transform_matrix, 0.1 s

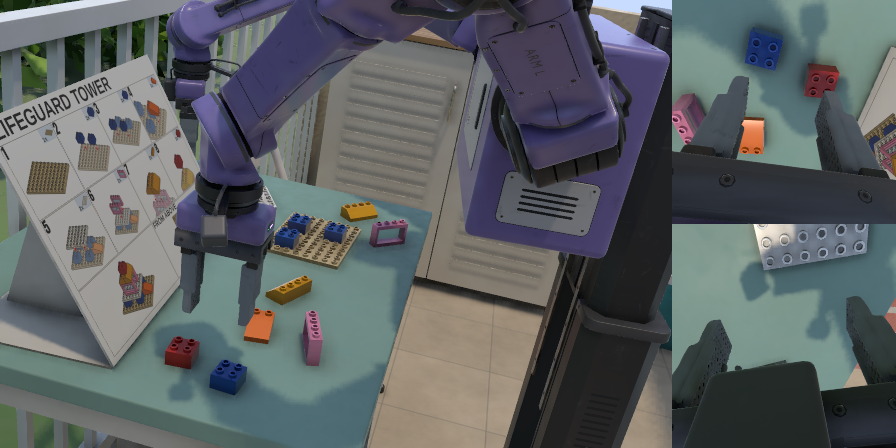R 601 -287 78, -3 1 -100, 26 -97 -1, 94. L 389 274 93, 0 0 -100, 100 -8 0, 54. Base. Camera 233 955 515, 5 -91 -40, -98 -12 14
right matrix: 0.967 0.255 -0.025 0.601 0.256 -0.967 0.006 -0.287 -0.023 -0.012 -1.000 0.078; gripper: 0.094
left matrix: 0.079 0.997 -0.001 0.389 0.997 -0.079 -0.003 0.274 -0.003 0.000 -1.000 0.093; gripper: 0.054
base: 0.000 0.000 0.000

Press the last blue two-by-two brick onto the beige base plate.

right matrix: 0.961 0.277 -0.002 0.643 0.277 -0.961 0.003 -0.305 -0.001 -0.003 -1.000 0.077
left matrix: 0.182 0.983 -0.001 0.369 0.983 -0.182 -0.003 0.287 -0.003 -0.001 -1.000 0.059
